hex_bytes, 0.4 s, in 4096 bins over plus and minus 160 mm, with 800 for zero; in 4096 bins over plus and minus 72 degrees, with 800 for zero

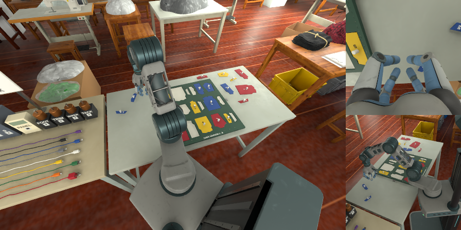R -198 652 673, 0 100 0, -85 0 53, 30, tips 0 -24 157, 25 0 158, 0 24 157, -25 0 158. Base. Head -48 54. Camera 722, 0 81 59, 100 0 0

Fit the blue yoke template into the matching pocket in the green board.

987B0E8447FE8048AED07800800800800800800800800800800800800800800800800800
